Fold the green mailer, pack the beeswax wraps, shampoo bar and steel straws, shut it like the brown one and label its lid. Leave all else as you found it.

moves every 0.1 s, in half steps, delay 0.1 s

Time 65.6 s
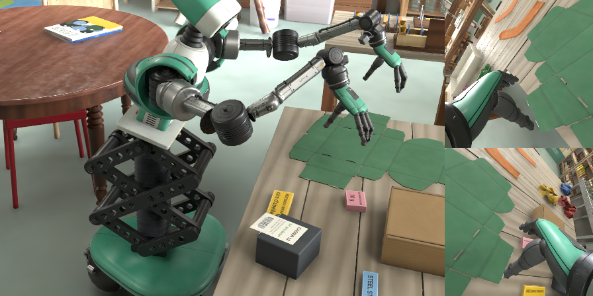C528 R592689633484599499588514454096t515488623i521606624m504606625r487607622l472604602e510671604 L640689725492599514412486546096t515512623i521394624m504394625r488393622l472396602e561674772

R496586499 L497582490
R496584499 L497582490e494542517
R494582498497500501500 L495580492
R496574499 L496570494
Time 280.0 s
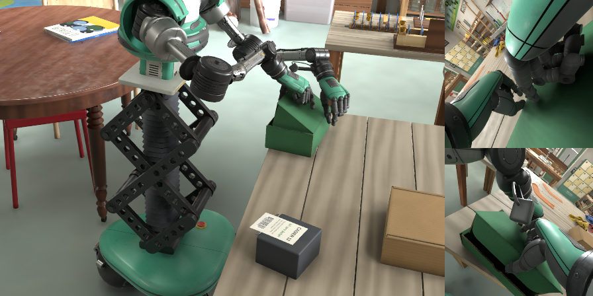C528 R563696693508599514599493489060t515497625i515599625m506544574r490540566l479539560e496643612 L593705685509598481460521589002t515465624i516440626m506457574r490460566l479461559e528683779

R496512500500500500500i500497501 Lt501502500
R498512499i500496501e502498501
R498514499i500495501m500499500 Lt501503501
R498514499i500494501
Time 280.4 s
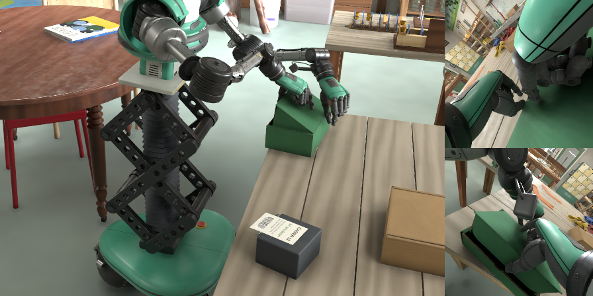C528 R563697693510599514599491489060t515497625i515600625m506544574r490540566l479539560e495644612 L593705685509598481460521589001t515465624i516440626m506457574r490460566l479461559e528683779

Rt499505501m500498501
Rt499505500i500493501
Ri500492501
hold
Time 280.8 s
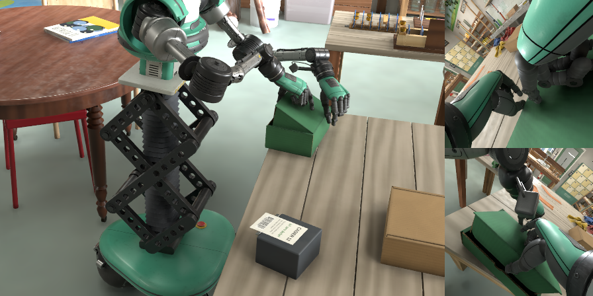C528 R563697693511598514599491489060t515496624i515600624m506543574r490540566l479539560e495644612 L593705685509598481460521589002t515466624i516440626m506457574r490460566l479461559e529683779

Ri501492502m501500500
Ri501491502 Lt501503501
R494510500
R487512501t498504501i500492502
R482514504t498497501i500498502
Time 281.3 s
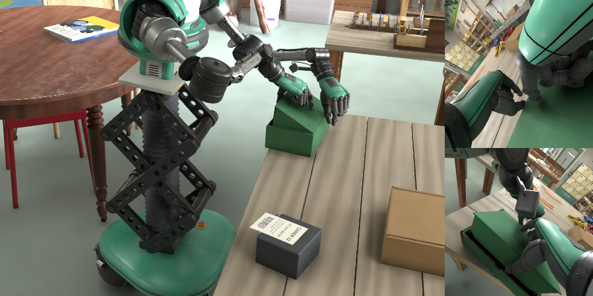C528 R562697693511598514599490489060t515497624i515600624m507543574r490540566l479539560e495644612 L593705685509598481460521589003t515466625i516440626m506457574r490460566l479461559e529683779

R481514506t498502501i500491503m499500500
R483516504t498498500i500492503m499501500
R483520504t501495498i501493502
R483522506t501495499
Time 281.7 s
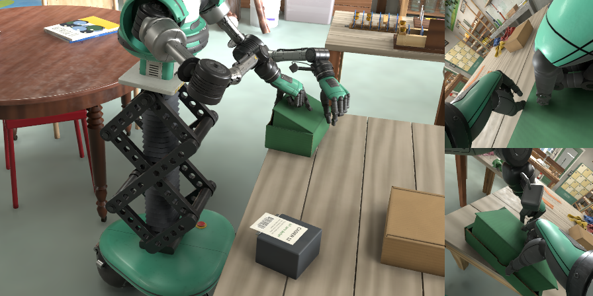C528 R560699694512598514599490489067t514493624i515606623m506543574r490540566l479539560e494645611 L593705685508598481460520589004t515467625i516440626m506457574r490460566l479461559e529683779

R483520504t501495498 L503494499t500500499
R489518502 L504472491501506503500t499498499
R493518502t501500500 L505452491503508503500
R493518502t501499500i499500500 L504452523506494507500
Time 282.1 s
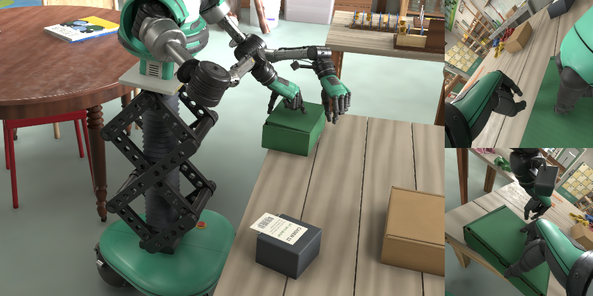C528 R557702695511598514599491489069t515488623i516600625m506544574r490540566l479539560e494647612 L593702684507598482462520590004t515467624i516440626m506457574r490460566l479461559e530682778

R493516502i499501499 L501464560509474510500
R495512502i500502499 L498472580510464512500
L492478583510464512500t500504500i499496500
R498510499i500501499 L487484585513464511500t500505500i499494500
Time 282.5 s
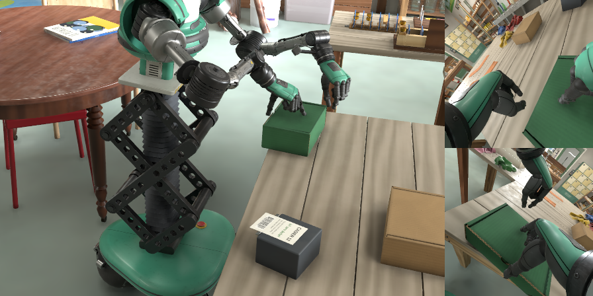C528 R557703695511598514599491489071t515487623i515603625m506544574r490540566l479539560e493648612 L593694697503599488445511583003t515466624i516440626m506457574r490460566l479461559e531680783

R498508499i500502499 L482488587513464511500t500505500
R498500499 L475490589512464513500
R499486497i500503499 L472490592512464513500t500502500i500498500
R504460495500500506500e506474496 L470488591512464513500t500507500i500493500
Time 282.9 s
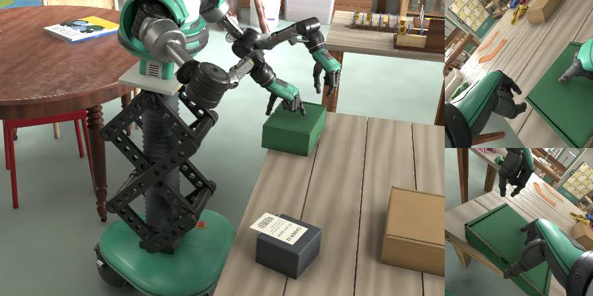C528 R556703695510599514599491489071t516487623i515603625m506544574r490540566l479539560e493648612 L588692715496600496425500566011t515472624i515435626m506457574r490460566l479461559e527681793

R511444489500502506500e508464495 L468482591512466513500t500503500i500497500
R516458480497502507500 L470472591512466513500t500503500i500497500
R519482471496502511500t499507502i500497501 L472466592514464514500t500502500i499498500
R522492465498504512500t499510503i500496502l500500499 L474460591514464514500t500503500i499497500e500474540
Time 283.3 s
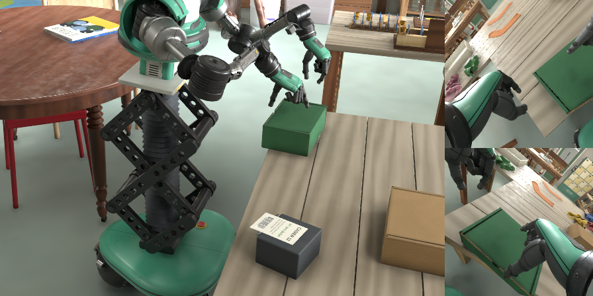C528 R558694692505599512599496488072t516487623i515604624m506544574r490540566l479539560e494642611 L582687735488599502411488545017t515476624i515430626m506457574r490460566l479461559e523680803

R518496464498504512500t500517503i500488503m500500497r500500498l500500498 L478460581512468513500i500498500e508458552
R515494465496504509500t500504501i500498501m500500499r499500500l500499500 L487472551507480509500e509464540
R511492464496502509500t500509501i500491502m500500499r500500499l500500499
R507490460499504508500t500495498i500503498m500500502r500500501l500500501
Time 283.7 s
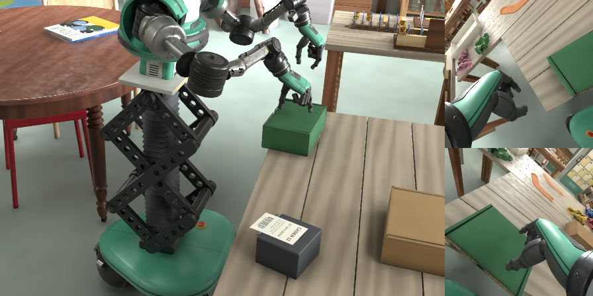C528 R562693684498599510599504485055t515500626i515596627m506544573r490540565l479539559e494639609 L578681749480598505406480527021t515479624i515428626m506457574r490460566l479461559e524673812

R500492460499504508500t500497498i500502498
R498490459497504507500t500497498i500504498m500500501
R495486457497502507500t500503499i500500498
R491486456500502506500t500505500i500497498
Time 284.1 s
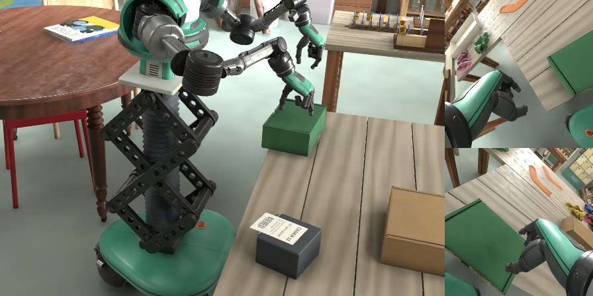C528 R562691676492599509598509483055t515499624i515593627m506544574r490540566l479539560e490637607 L578681748480598506406479527021t515479624i515428626m506457574r490460566l479461559e524673812

R486486456500504506500t500505500i500496498
R483486455498504506500t500512501i500496501m500500499l500500499
R481484454498504506500t501524499i501484501m500500497r500500497l500500497
R480484456t500503500i500497500m500500501r500500501l501500500
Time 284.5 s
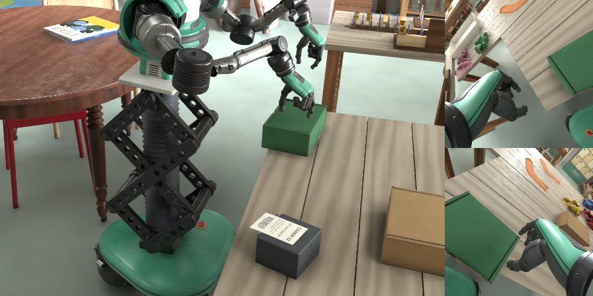C528 R559688666488599508597514480042t515510625i515588626m506544574r490540566l479539559e484635603 L578681748480598506406479527021t515479624i515428626m506457574r490460566l479461559e524673812

R480484456499502504500t500496500i500504499m500500501r500500501l500500501
R480484456498504506500i499503499e467484485
R479486458498504506500t500502500e465482485
R479488460498504506500i500492500
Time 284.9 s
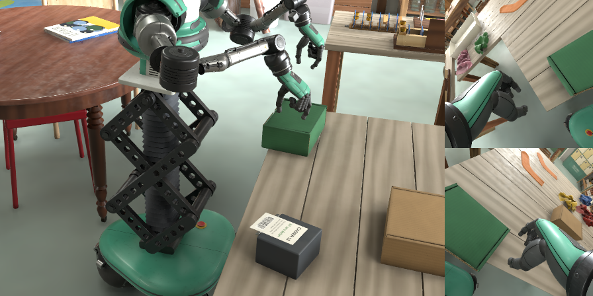C528 R554685657485599508596516478039t515511625i515585626m506544574r490540566l478539559e476632599 L578681748480598506406479527021t515479624i515428626m506457574r490460566l479461559e524673812

R481486461t499505500i500494500
R481486459499504504500t499504500i500491500
R482486461498504506500t500503500i500495500
R484488462496504505500t500503500i500495500
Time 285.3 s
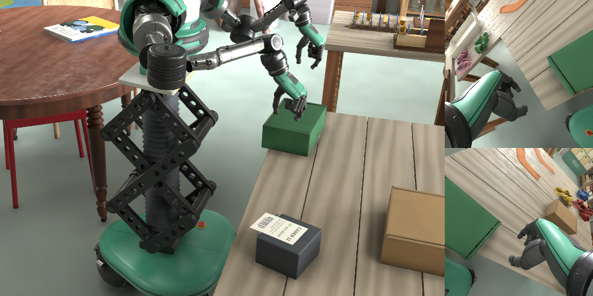C528 R550682648482598507595519475028t515517625i515576626m506544574r490540566l478539559e468630597 L578681748480598506406479527021t515479624i515428626m506457574r490460566l479461559e524673812

R485490467496504505500t500504500
R491494479t501507499i501491499r500500499
Rt500502500i500499500r499500500
hold
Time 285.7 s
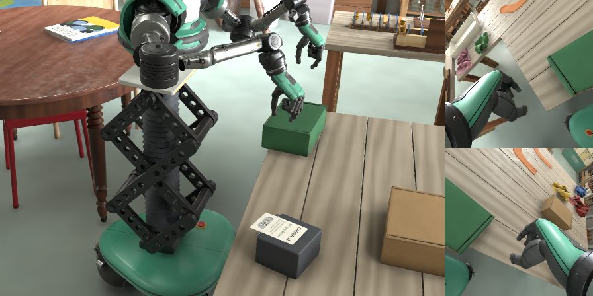C528 R548681643480598506594521473019t515522624i516569625m506544574r490540565l478539559e464629596 L578681748480598506406479527021t515479624i515428626m506457574r490460566l479461559e524673812

Rr500500501
R499500491
R497504456496502492500
R494508419494506487500
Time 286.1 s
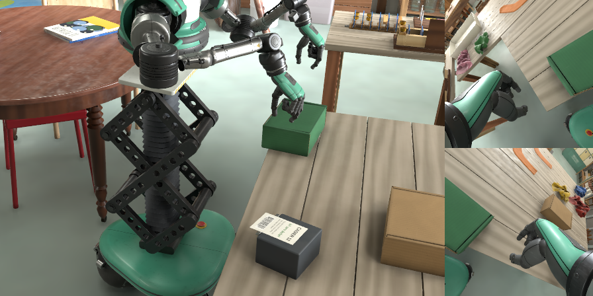C528 R548681641480598505594520473022t515521625i515572626m506544574r490540566l478539559e464629596 L578681748480598506406479527021t515479624i515428626m506457574r490460566l479461559e524673812

R490508400494508483500
R487508397494508483500
R484508400492508482500
R479508402490508481500
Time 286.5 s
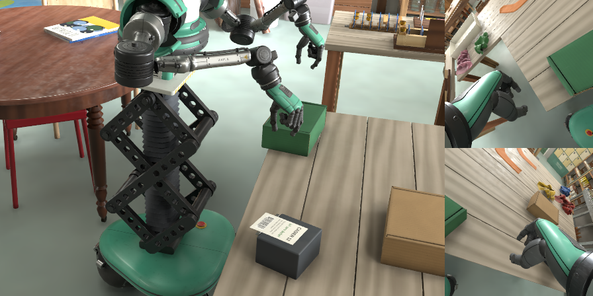C528 R546683620492600502594508467022t515521625i515572626m506544574r490540566l478539559e449628595 L578681748480598506406479527021t515479624i515428626m506457574r490460566l479461559e524673812

R471508406489510479500
R462508407488510476500
R455506408486510474500
R450506411486510474500e421488528
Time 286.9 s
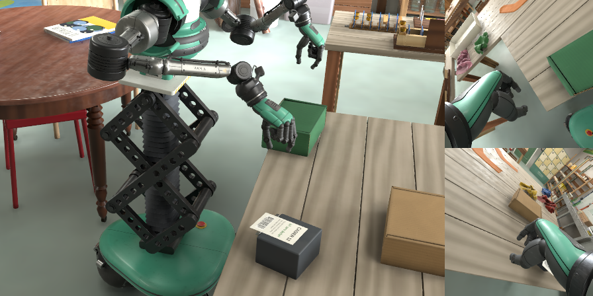C528 R541685600509599494591490461022t515521625i515572626m506544574r490540566l478539559e433625598 L578681748480598506406479527021t515479624i515428626m506457574r490460566l479461559e524673812

R446508416486510474500e424490531
R445506418485512473500e430496533
R442506416485512473500
R442510416485510473500
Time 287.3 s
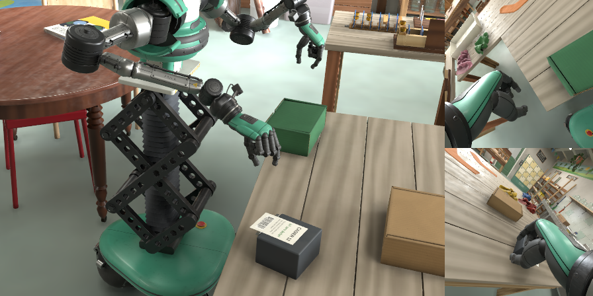C528 R531686582527595482584468456022t515521625i515572626m506544574r490540566l478539559e417623604 L578681748480598506406479527021t515479624i515428626m506457574r490460566l479461559e524673812

R444508417485510473500
R445510418485510473500
R446510416485510473500
R453512425488510474500
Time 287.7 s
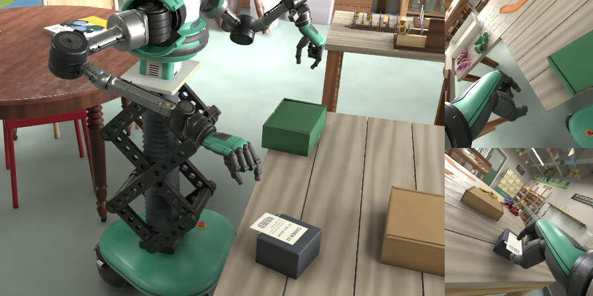C528 R520687563544585470572447454022t515521625i515572626m506544574r490540566l478539559e405630612 L578681748480598506406479527021t515479624i515428626m506457574r490460566l479461559e524673812

R473510458493506485500
R492502486
hold
R500498500
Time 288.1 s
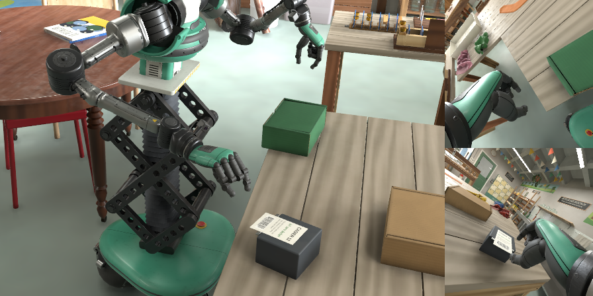C528 R515688555550579465564438455022t515521625i515572626m506544574r490540566l478539559e401644619 L578681748480598506406479527021t515479624i515428626m506457574r490460566l479461559e524673812

hold
hold
Re500484494
Re502476490
Re502474490
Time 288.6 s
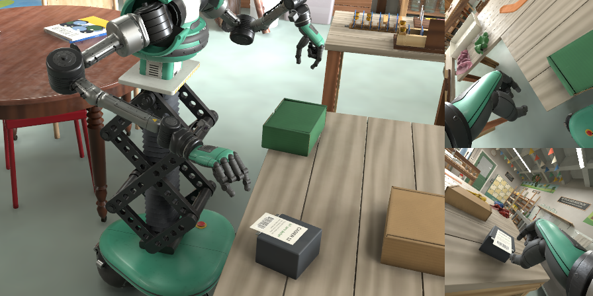C528 R515688555550579464564438455022t515521625i515572626m506544574r490540566l478539559e401642618 L578681748480598506406479527021t515479624i515428626m506457574r490460566l479461559e524673812

Re504474489
Re507474488
Re507472488
R500498500e507472488
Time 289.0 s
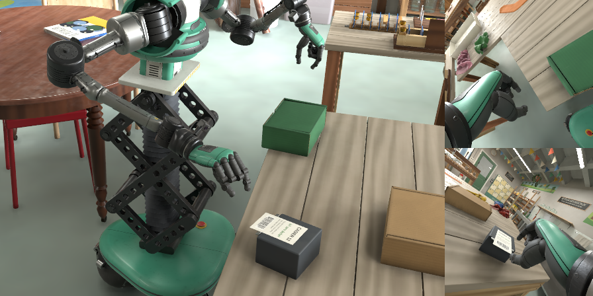C528 R515688555550579465564438455022t515521625i515572626m506544574r490540566l478539559e402637616 L578681748480598506406479527021t515479624i515428626m506457574r490460566l479461559e524673812

R499498497e509468488
Re509466488
Re511464487
Re516464485
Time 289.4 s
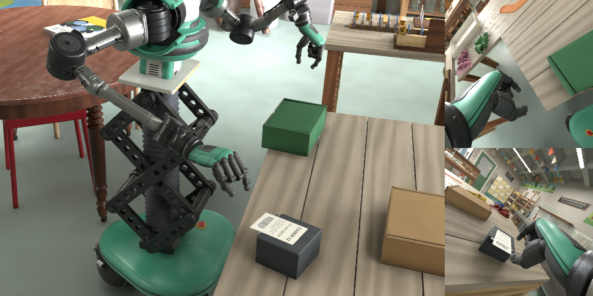C528 R515688554550579464564438455022t515521625i515572626m506544574r490540566l478539559e404630613 L578681748480598506406479527021t515479624i515428626m506457574r490460566l479461559e524673812

Re516462487
R498498499e518464487
R498498499499500502500e517466489
Re519464488
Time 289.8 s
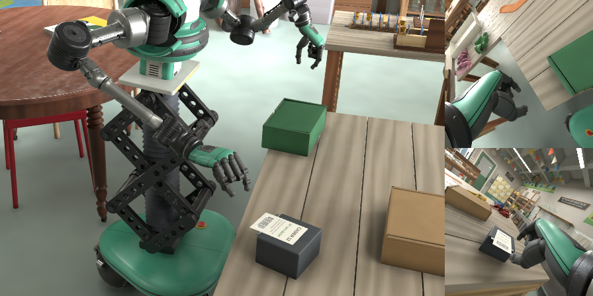C528 R515688555551579465564438454022t515521625i515572626m506544574r490540566l478539559e407623610 L578681748480598506406479527021t515479624i515428626m506457574r490460566l479461559e524673812

Re521466489
R500500500e523466489
R502498501e525468490
Re525468490
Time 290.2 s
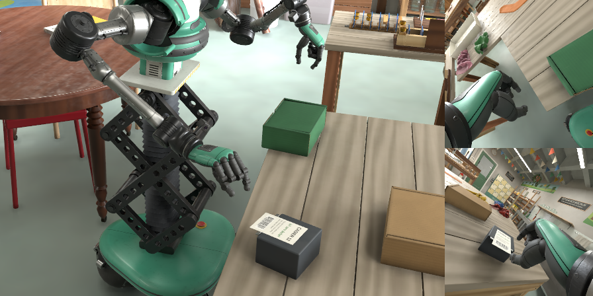C528 R515688555550579465565439454022t515521625i515572626m506544574r490540566l478539559e412615608 L578681748480598506406479527021t515479624i515428626m506457574r490460566l479461559e524673812

Re527470491
Re527470491
R500500500e529472492
R501496498498500499500e531470492
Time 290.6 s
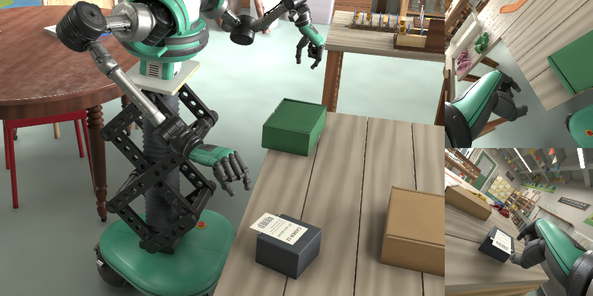C528 R515688555550579465565439454022t515521625i515572626m506544574r490540566l478539559e417609606 L578681748480598506406479527021t515479624i515428626m506457574r490460566l479461559e524673812

R501502498498500499500e531476492
R506516496493500491500e527510485
R513534494486498480500e529548474
R516544491482498474500
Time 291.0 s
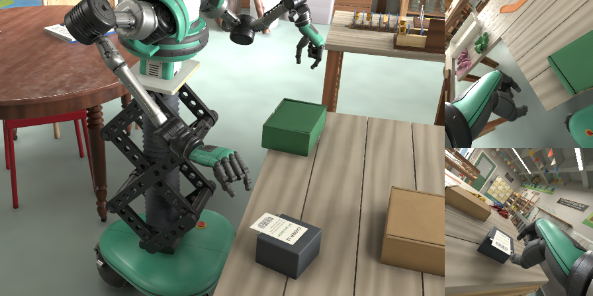C528 R516689554552577463563436456022t515521625i515572626m506544574r490540566l478539559e423606604 L578681749480598506406479527021t515479624i515428626m506457574r490460566l479461559e524673812

R516546491481498471500
R516546491480498473500
R518546492482498474500
R526538486487500482500
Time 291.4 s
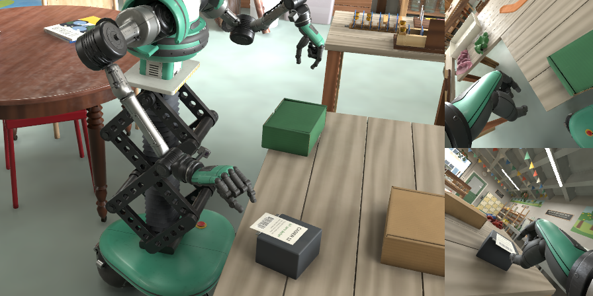C528 R519698552566560455549420466022t515521625i515572626m506544574r490540566l478539559e430621598 L578681748480598506406479527021t515479624i515428626m506457574r490460566l479461559e524673812

R536528479493500491500
R534512478
R523504483
R518498485
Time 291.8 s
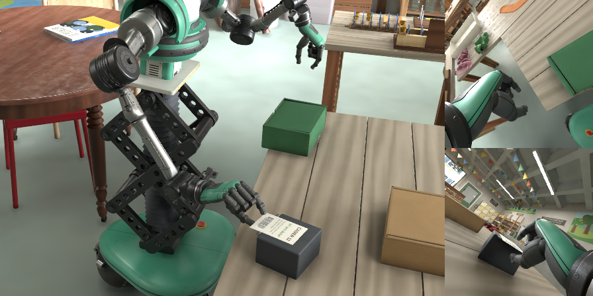C528 R526704548571551452542414472022t515521625i515572626m506544574r490540566l478539559e437633597 L578681748480598506406479527021t515479624i515428626m506457574r490460566l479461559e524673812

R518498487
R512498492
hold
hold
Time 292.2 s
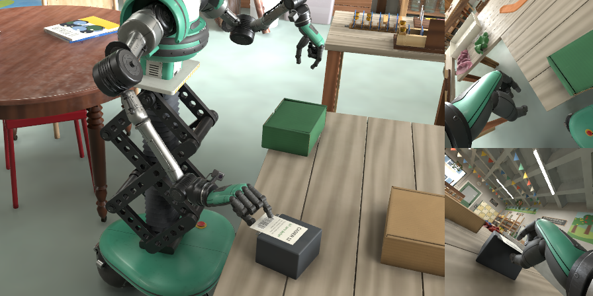C528 R530704546571551451542414472022t515521625i515572626m506544574r490540566l478539559e438635597 L578681748480598506406479527021t515479624i515428626m506457574r490460566l479461559e524673812

Rt500504500i500497500
Rt500506500i500494500
Rt500506500i500494500
Rt500506500i500493500
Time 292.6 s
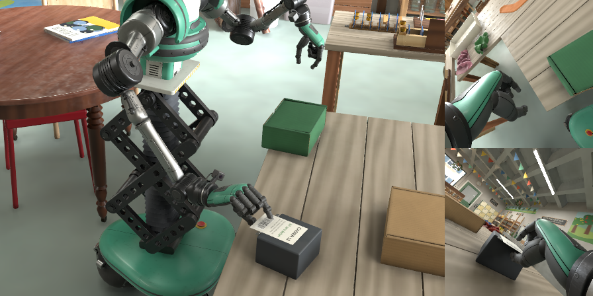C528 R530704546571551451542414472016t515525625i515568626m506544574r490540566l478539559e438635597 L578681748480598506406479527021t515479624i515428626m506457574r490460566l479461559e524673812

Rt500505500i500493500
Rt500505500i500493500
Rt500505500i501493500
Rt500505500i501493500
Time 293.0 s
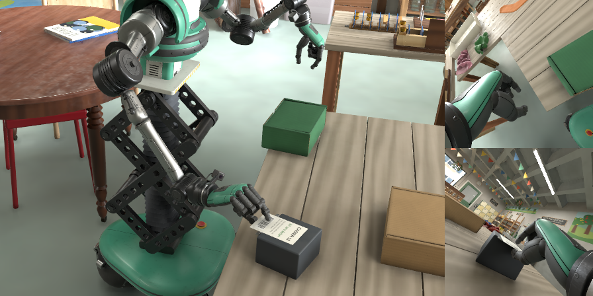C528 R530704546571551451542414472005t515532625i516560626m506544574r490540566l478539559e438635597 L578681748480598506406479527021t515479624i515428626m506457574r490460566l479461559e524673812

Rt500505500i501493500
Rt500506500i501494499
Rt499506499i500496499
Rt500504500i500499500
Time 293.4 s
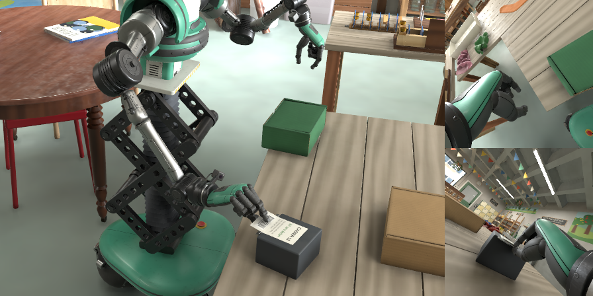C528 R530704546571551451542414472000t515538625i517553626m506544574r490540566l478539559e438635597 L578681748480598506406479527021t515479624i515428626m506457574r490460566l479461559e524673812

Rt500505498i501493498r500500499
R503496499t501510496i502488495m500500497r500500497l501500498
R503490499t502514494i503484493
R503488499i503485494m500500497r500500497l501501497
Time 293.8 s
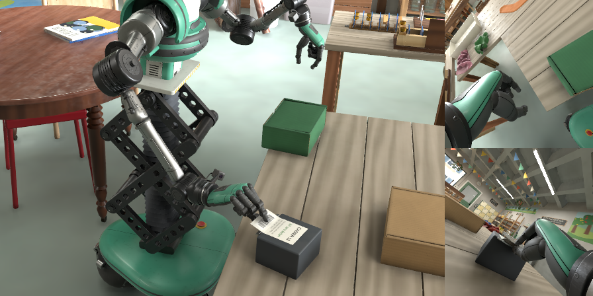C528 R530703545571551451542414472000t515539624i517552626m506544572r490540564l479539558e438635597 L578681748480598506406479527021t515479624i515428626m506457574r490460566l479461559e524673812

R503486499m500500497r500500497
R504484501t500512495m500500497r500500497l501500498
R504484501m500500497r500500497l500500498
R504486500m500500497r500500497l500500498
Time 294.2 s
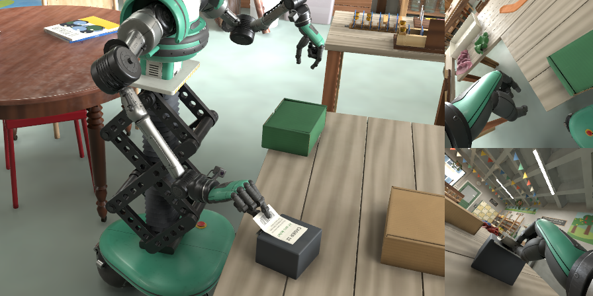C528 R530700545571551451542414472000t516541624i520551626m506544568r490540561l479540555e438633597 L578681748480598506406479527021t515479624i515428626m506457574r490460566l479461559e524673812

R503486497m500500497l500500498
R503486497t501512496m500500497r500501497l500501498
R503484497
R503484497t503512496i499486494m500501498l500501498
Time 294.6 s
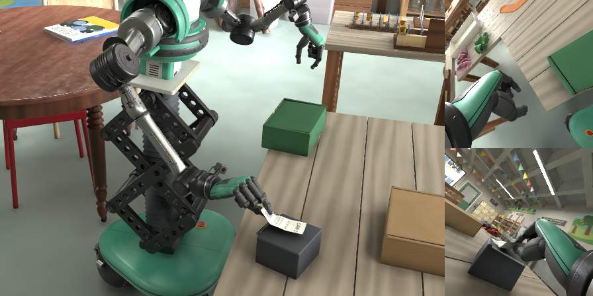C528 R531697545571551451542414472000t515542623i520550625m506544565r490541558l479541553e437632597 L578681748480598506406479527021t515479624i515428626m506457574r490460566l479461559e524673812

R505484498
R506484496t504512496r499501499l500501499
R506482496
R506482496499500497500
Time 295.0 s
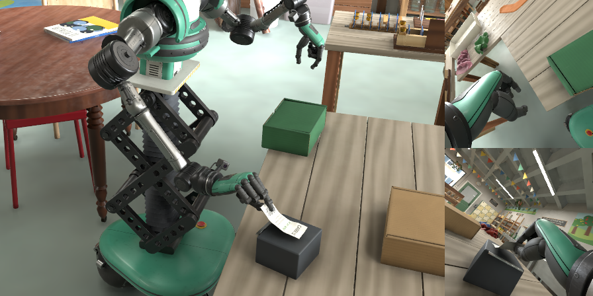C528 R532694544571551451542414472000t514541624i517551625m506545563r490541556l478542551e436630597 L578681748480598506406479527021t515479624i515428626m506457574r490460566l479461559e524673812

R506482496t506512496i502487495r500502499
R506482496500500500500
R506480496
R506478496
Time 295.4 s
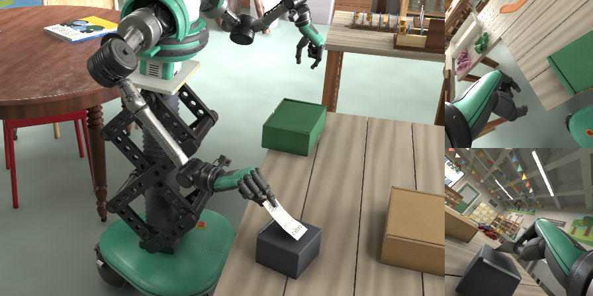C528 R534690543571550451542414472000t514541624i517551625m506545563r490543555l478542551e435629597 L578681748480598506406479527021t515479624i515428626m506457574r490460566l479461559e524673812

R506476496
R505472498
R503468499
R500464500
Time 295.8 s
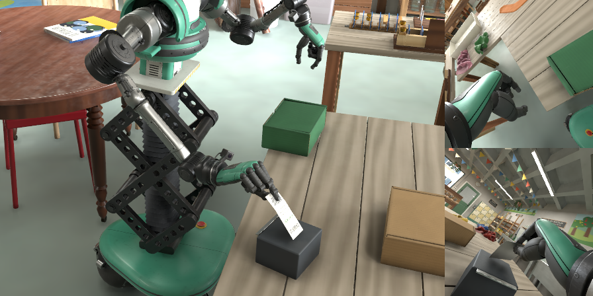C528 R535685542571550451542413472000t514541624i517551625m506545563r490543555l478542551e434626597 L578681748480598506406479527021t515479624i515428626m506457574r490460566l479461559e524673812

R500464500
R500476500
hold
hold
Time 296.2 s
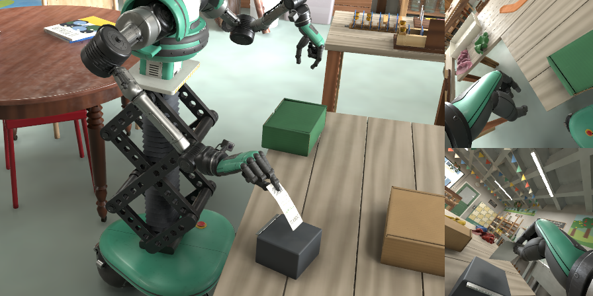C528 R535679542571550451542414472000t514541624i517551625m506545563r490543555l478542551e432622598 L578681748480598506406479527021t515479624i515428626m506457574r490460566l479461559e524673812

hold
Lt500501500i500498500
Rt507513495 Lt500507501i500491501m500499506r500500503l500501501
Lt500519502i502480501m499490530r499500521l501503512
